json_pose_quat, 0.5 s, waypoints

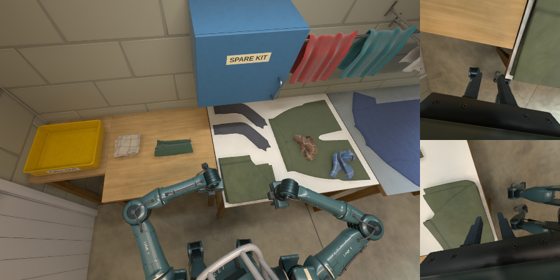R 361 -237 153, 1 0 -100, -100 -1 -1, 33. L 428 57 149, -1 1 -100, 0 -100 -1, 35. Base. Camera 199 101 1080, 48 -7 -87, -10 -99 2
{"right": {"position": [0.361, -0.237, 0.153], "rotation": [0.004, -0.709, 0.705, -0.003], "gripper": 0.033}, "left": {"position": [0.428, 0.057, 0.149], "rotation": [0.006, -1.000, -0.002, 0.003], "gripper": 0.035}, "base": [0.000, 0.000, 0.000]}

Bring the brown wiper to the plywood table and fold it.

{"base": [0.000, -0.087, 0.000]}
